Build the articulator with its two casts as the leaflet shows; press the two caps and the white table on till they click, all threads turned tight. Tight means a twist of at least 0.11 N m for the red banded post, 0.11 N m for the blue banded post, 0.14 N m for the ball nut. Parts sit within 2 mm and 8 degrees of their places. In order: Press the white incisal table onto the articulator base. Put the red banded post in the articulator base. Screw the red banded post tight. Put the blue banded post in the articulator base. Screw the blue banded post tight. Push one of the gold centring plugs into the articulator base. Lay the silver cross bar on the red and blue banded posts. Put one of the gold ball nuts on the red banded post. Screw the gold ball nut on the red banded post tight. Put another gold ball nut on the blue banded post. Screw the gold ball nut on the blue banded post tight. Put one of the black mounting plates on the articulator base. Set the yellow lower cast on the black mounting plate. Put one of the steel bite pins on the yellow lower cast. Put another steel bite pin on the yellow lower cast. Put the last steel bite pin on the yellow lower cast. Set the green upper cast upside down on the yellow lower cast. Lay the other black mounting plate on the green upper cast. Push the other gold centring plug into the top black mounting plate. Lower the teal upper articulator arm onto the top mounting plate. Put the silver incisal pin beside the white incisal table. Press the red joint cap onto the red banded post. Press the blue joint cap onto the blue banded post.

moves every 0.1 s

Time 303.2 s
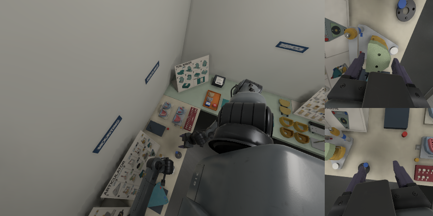C562 R535721292459591507517500598072e603608331 L506729248500600499590499457072e468644184

Le527516476
Le527513477
Le526510478
Le524508480
Le521507482
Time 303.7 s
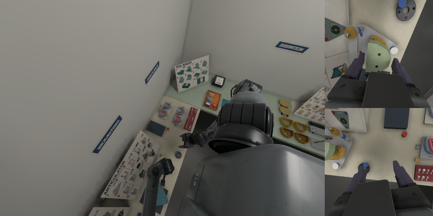C562 R535721292459591507517500598072e603608331 L506729248500600498590499457072e483651172

Le518505483
Le517503484
L500500500e515502486
Le512502488
Le511501489
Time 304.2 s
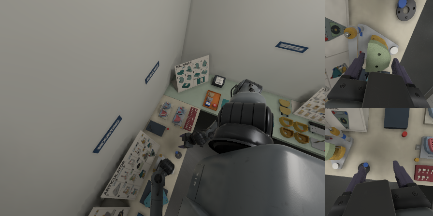C562 R535721292459591507517500598072e603608331 L506729247500600498590499457072e493653164

Le510501491
Le510501493
Le509500494
Le509500496
hold
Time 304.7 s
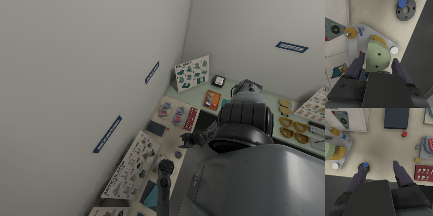C562 R535721292459591507517500598072e603608331 L506729247500600499590499457072e499654160

R500500499500500500464 Le508500499
R498502496499500497500 L499492499500499501500
R498505492498501494500 L501482496501497500500
R494514486498502490500 L495481489503491501500
R493525480497503486500e488530486 L493485478506484502500
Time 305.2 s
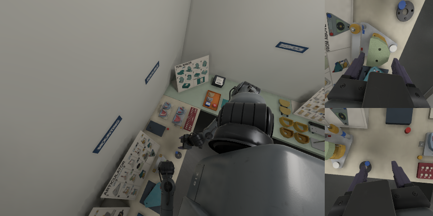C562 R534724289467594506519500598057e602612329 L506723245499600501593501463072e500653156

R493532475496504483500 L491491467508477502500
R493534475496503482500 L488495460510471502500
R494531478496503484500 L487497457512469503500e486483448
R495527482497503487500 L487497457512469503500e488480452
R498518489498502491500 L487497457511469503500
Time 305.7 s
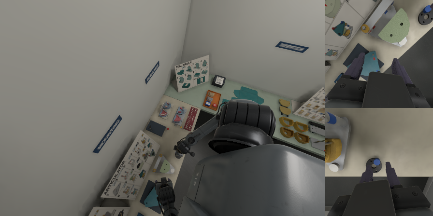C562 R530741276496600501525500597036e593632315 L499720224490598518598507517072e493646129

R499509495 L486497456511468503500
R500504499499500498500 L486498457512469503500
L487499457511470503500
R499501500500500500500 L488501463509474502500
R500500500 L491505473507480502500
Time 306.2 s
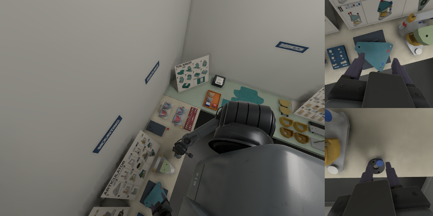C562 R530744275500600500526500597036e592635312 L492719201472592527573502569072e495633109

L494507484504489502500
L498507493502496501500
L500505498
L500502500500499500500
hold
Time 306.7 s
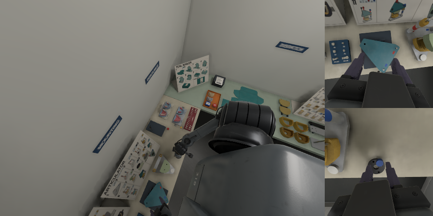C562 R530744275500600500526500597036e592635312 L491722196468591527564500577072e497632107

hold
R500502500
R500504501
R501508501
R501512500
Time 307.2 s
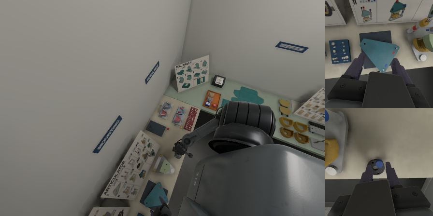C562 R530746275500600500526500597036e591635311 L491722196468591527564500577072e497632107

R501512500
R500511501
R500508501
R500504499
R500501499
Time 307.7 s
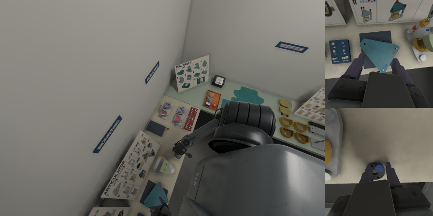C562 R530751275500600500526500597036e589637310 L491722196468591527564500577072e497632107

hold
R500500501500500500464
hold
hold
hold
hold
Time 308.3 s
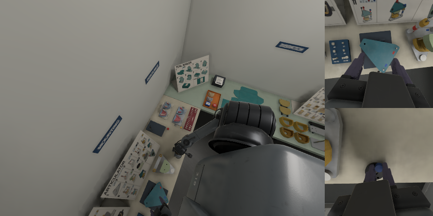C562 R530751275500600500526500597020e589637310 L491722196468591527564500577072e497632107

hold
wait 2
R500498500
R498495502
R491493508
R483494514
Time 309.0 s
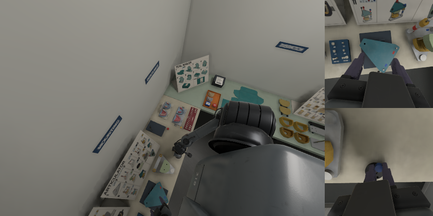C562 R528749277500600500526500597020e588637311 L489721197468591527565500576072e495632108

R477499520
R476504521
R482507515
R491509508
R497508503
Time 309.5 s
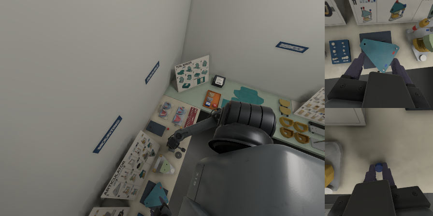C562 R519751285500600500526500597020e584640309 L491722196468591527564500577072e497632107

R499506502
hold
R501502499
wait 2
R500501500500500500511
hold
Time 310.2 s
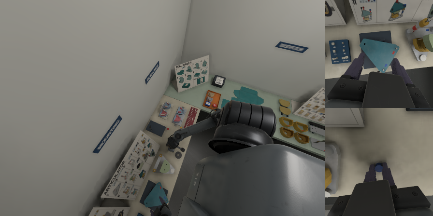C562 R518753286500600500526500597020e583641309 L491722196468591527564500577072e497632107

hold
hold
hold
hold
R500498500
R501496500
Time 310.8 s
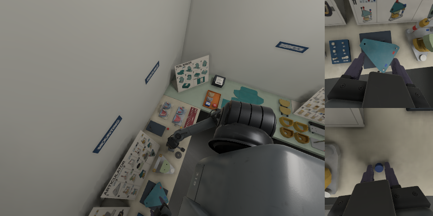C562 R518753286500600500526500597031e583641309 L491722196468591527564500577072e497632107

R504492497500500500540
R508488492
R515488485500499500500
R523490476500498500500e513492505
R527494472e511492505
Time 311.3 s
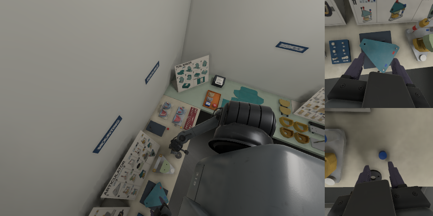C562 R525747279500600500524500597054e588637311 L491722196468591527564500577072e497632107

R526498474500499500500
R519500481500498500500
R510501490
R503501496
R501501498
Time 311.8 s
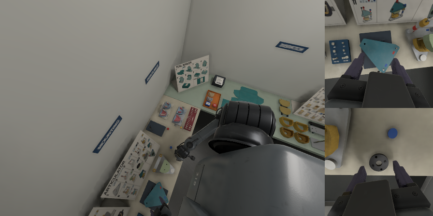C562 R534747270500600500522500598071e591635311 L491721196468591527564500577072e497632107

hold
hold
hold
R500502500
R500504500
R500508500
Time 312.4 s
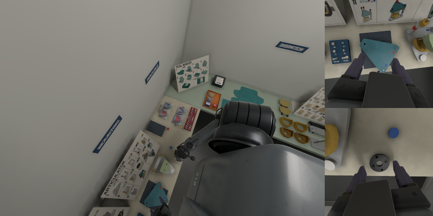C562 R534748270500600500522500598071e591636311 L491721196468591527564500577072e497632107

R500512501
R500512501
R500511500
R500508500
R500504500
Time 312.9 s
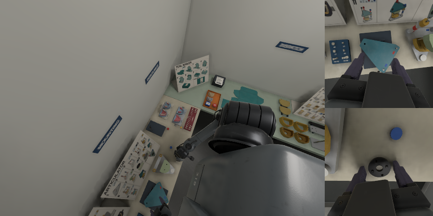C562 R534754270500600500522500597071e589638309 L491721196468591527564500577072e497632107

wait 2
R500500499500500500460
R500500500500500500460
R500500500500500500460
hold
R500500500500500500460
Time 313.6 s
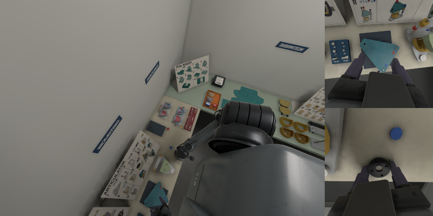C562 R534754270500600500522500598056e589638308 L491721196468591527564500577072e497632107

R500500500500500500490
R500500500500500500490
R500500500500500500490
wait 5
R500497500 L500498501501501500500
R500492500 L500495503502502499500
R500481500 L500492508508506498500
R500470500 L501490515514510498500
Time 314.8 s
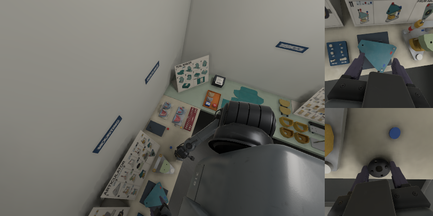C562 R534750270500600500522500598056e590636310 L491719198470589534568495573072e494629105

R499461498499500500500 L502490521521514496500
R497457497497501501500 L504490526526518495500
R490462490489503503500e515488503 L504489526528520494500
R484470482481504505500 L505488526528520494500
R478477476473505507500 L505488525528520494500
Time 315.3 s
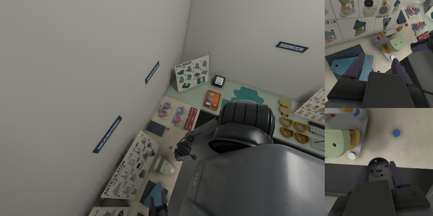C562 R530729266495599484525517595056e598630313 L492714212494565576584462538072e480622101

R474481470468506507500 L506488524528521494500
R473481469466507508500 L505487523528520494500
R471480469465507509500 L504486521528520494500
R472480470464507509500 L505487519527519494500
R471479471464507509500 L502489517523516495500
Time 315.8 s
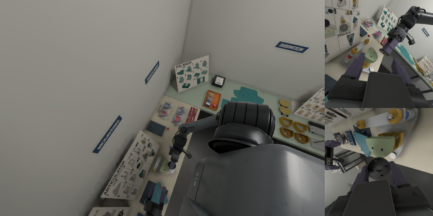C562 R514718249476568431528573562056e594634310 L494706224532517593583448481072e470629113

R471478472465507509500 L502492511516511496500
R471477473466507509500 L501496506508506498500
R473478475467507508500 L501499502503503499500
R476480479471506507500 L500499501502502500500
R484486487480504505500
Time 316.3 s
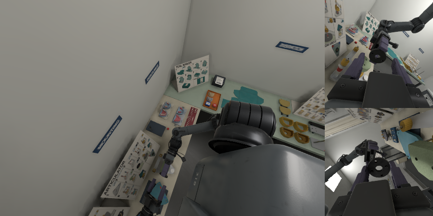C562 R500707235459511409519598504056e581645301 L496704227543500590578450463072e468634120

R492492493489502503500 L501500500500500500500
R497497497495501502500
R498499499
hold
hold
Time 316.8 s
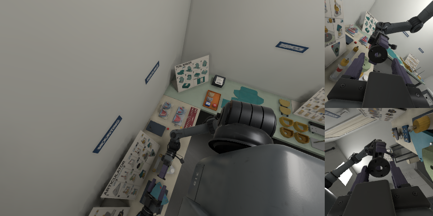C562 R498705233457500410516598493056e576647299 L496704227543500590578450463072e468634120

hold
L500500502
L501500504
L503500509
L505501512501500500500
L505501512
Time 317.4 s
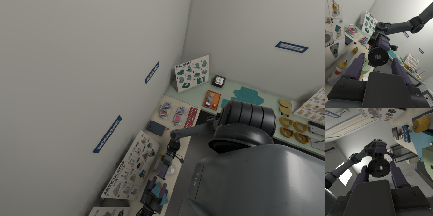C562 R498705233457500410516598493056e576647299 L497704231543499590578450462072e468636122

L504500510
L503500507
L502500504
hold
hold
L500500500500500500460
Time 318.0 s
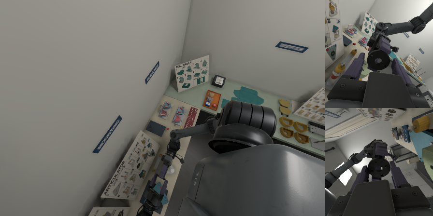C562 R498705233457500410516598493056e576647299 L499704234543499590578450462072e469637124

L500500500500500500460
L500500500500500500460
L500500500500500500460
L500500500500500500490
L500500500500500500490
L500500500500500500490
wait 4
R500500500500500500511
hold
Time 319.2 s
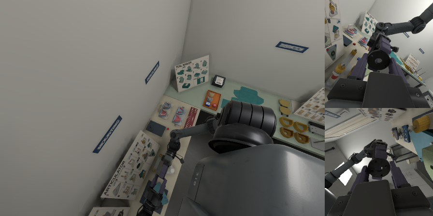C562 R498705233457500410516598493056e576647299 L498704234543499590578450462056e469637124

hold
hold
hold
hold
R501500501
R502500503
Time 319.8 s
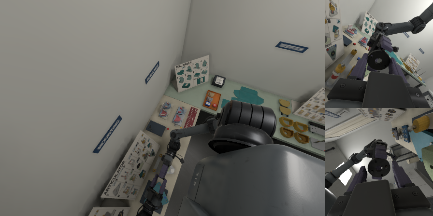C562 R498705233457500410516598493067e576647299 L498704234543499590578450462056e469637124

R505500509 L500501501499500501500
R509500517502500500500 L501502502496500502500
R513503524508500500500 L503505505490500504500e493494495
R517506527516500499500 L505509509482500508500
R521509529523500499500 L505512511476500511500
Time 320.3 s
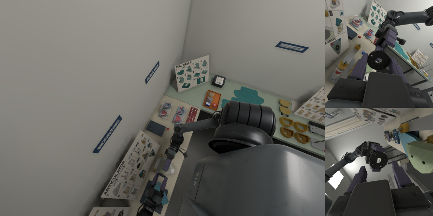C562 R505706244458516411516598510067e584642305 L500708237542522588583451473056e467635123

R523512532529500500500 L507514511473500513500
R524512535533500500500 L507515511471500514500
R524511536534501499500 L506514511470500514500
R525511537534501499500 L505514510470500515500
R524510537534500499500 L504514508470500515500
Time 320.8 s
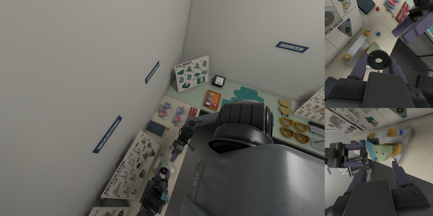C562 R518713264458566438517573566067e606624312 L503715243529574561594466496056e464637129

R524510538534500500500 L505513508469500514500e497518550
R524509538534501500500 L504512508469500514500e505521561
R524509538534501499500 L503511507470500515500
R524508538533500499500 L503510506471500514500
R522509534529500499500 L502509506476500512500
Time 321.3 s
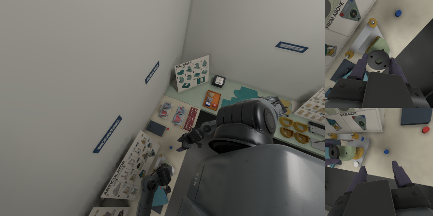C562 R531717286458590489517520597067e620609308 L505721247506599512599493508056e472649160

R519512527523501499500 L503509504483500508500
R512512516516500500500 L502508500490500504500
R505510507508500500500 L501506499
R501506501 L500503500499500501500
hold
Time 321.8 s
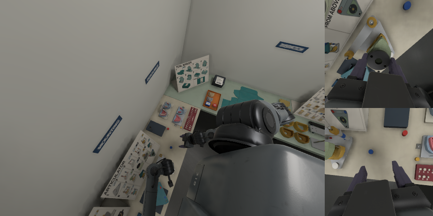C562 R536722292459591507518501598067e623610299 L506724247500600500600500508056e483651173

R500501500 L501501500
hold
hold
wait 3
L499502500499500500500
L499503501
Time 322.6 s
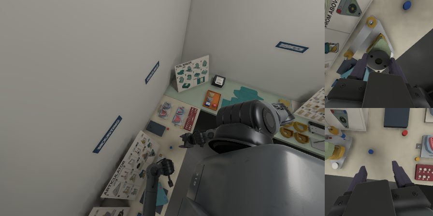C562 R536722292459591507518501598067e623610299 L506725247500600499600500508056e483651173

L500504501
L500505500
L500505500
L500504500
L500503500
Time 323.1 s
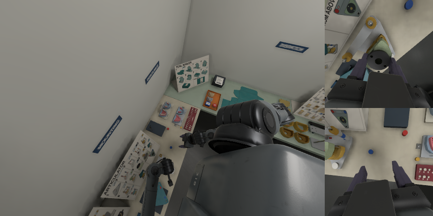C562 R536722292459591507518501598067e623610299 L506727248500600499600500509056e481651174

L500502499
L500501500
hold
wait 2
L500500500500500500511
hold
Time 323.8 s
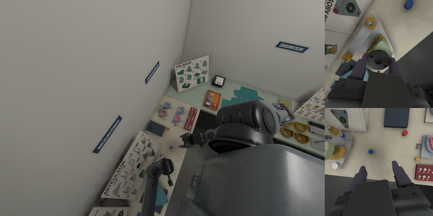C562 R536722292459591507518501598067e623610299 L506728248500600499600500508056e480651174

hold
hold
hold
hold
hold
R500498501 L500497500
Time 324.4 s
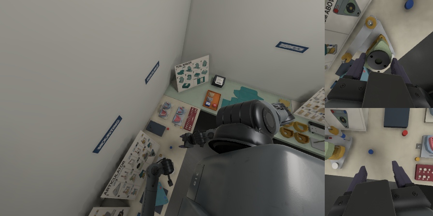C562 R536722292459591507518501598067e623610299 L506728248500600499600500508067e480651174

R500496503500502500460 L500492499
R502499511498508498460 L500486495501498500500
R505505520496515495460 L497483489502495501500
R507514531494522492500 L492486476505490503500e499502460
R508522538492527491468 L489491465508485505500
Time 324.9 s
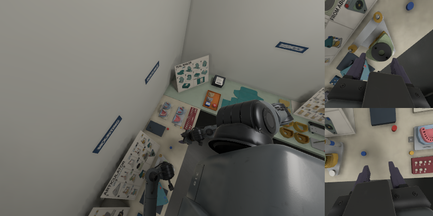C562 R536724302467594510539504592043e621611300 L503721243498600503599501516067e482652165

R507524537492527491500 L487496459509482505500
R507522536493525491500 L488497461510482505500
R507520533493524492500 L490498463509484504500
R506518529494521493500 L490499465508486503500e445466487
R506517527494519493500 L491499468508486503500e452467499
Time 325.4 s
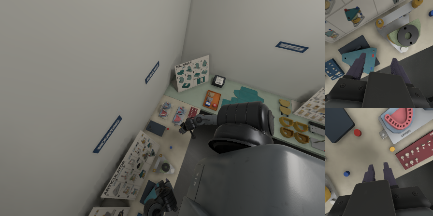C562 R541736320486599508577506563025e614623299 L498719221485597517588505547067e454637145

R505515523495517494500 L492499472506488503500e461471511
R503510516497512496500 L494499478504491502500e473480516
R502506510498508497500 L496500485504493501500e483487516
R503505508498506497500 L498500487503495501500e487491516
R502506508498505498500 L497500487503495502500e491494515
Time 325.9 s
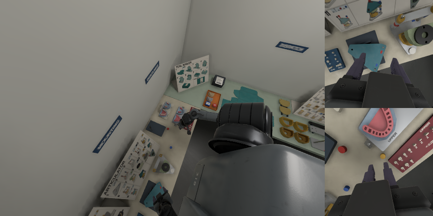C562 R542741329496600503590503544025e605630299 L494718210478595523579503562067e437626154

R501506508499505498500 L496500488503494502500e497498511
R502506507499506498500 L499500489503494500500e510508492
R501506507498506498500 L498500489503495501500e526520468
R502505506498505498500 L493503480503493503500e531520465
R502505505499504498500 L490506473505490504500e526513472
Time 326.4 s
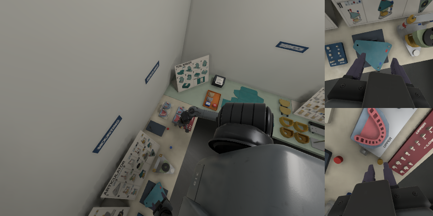C562 R543744333499600500594500534025e601634300 L492718203473593525571501571067e445631145

R500504504500503499500 L491507480505491504500e519508480
R500502502 L496507490e513505487
L499505498e507503493
L499502500e503501498
hold
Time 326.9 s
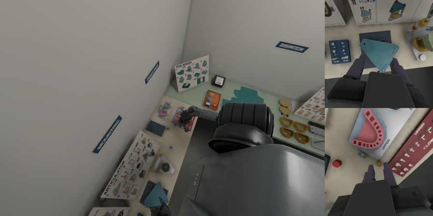C562 R544745333500600500595500532025e600635300 L491721196468591527565500576067e453634137

hold
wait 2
R500502500
R500504500
R500508501 L500500500
R499512501
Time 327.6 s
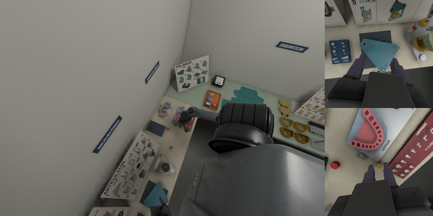C562 R544748334500600500595500532025e599635300 L491721196468591527565500576067e453634137

R499512500
R500511500
R500507500
R500503500
hold
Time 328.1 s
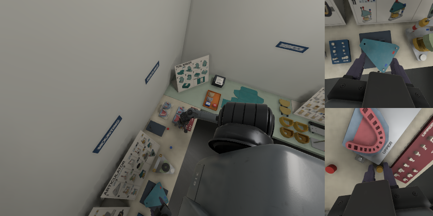C562 R544753334500600500595500532025e597637300 L491721196468591527565500576067e453634137

hold
R500501500499500500475
hold
hold
hold
hold
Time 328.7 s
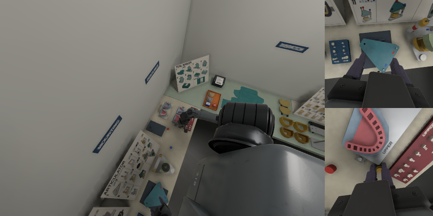C562 R544753334500600499595500532016e596637300 L491721196468591527565500576067e453634137

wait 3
R500497500
R500493500
R500484500
R500475499
R498468496500499500500
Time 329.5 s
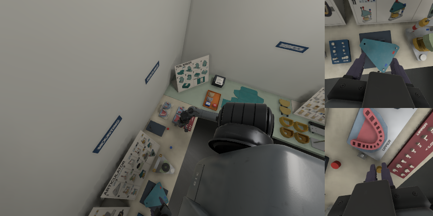C562 R544746333500600500595500532016e600635300 L491721196468591527565500576067e453634137

R495466490500496500500
R489473478500492500500
R484482466500488500500
R480488458500485500500
R478491455500484500500e500501498
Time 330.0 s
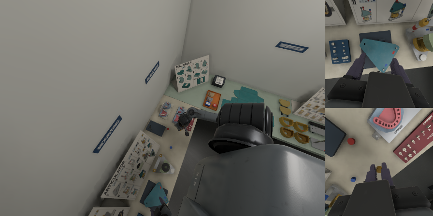C562 R537733319500600500587500549016e605632296 L491721196468591527565500576067e453634137

R477492454499484500500e497503500
R478492455499484500500
R478492454500483500500
R478493454500483500500
R478493454499484500500
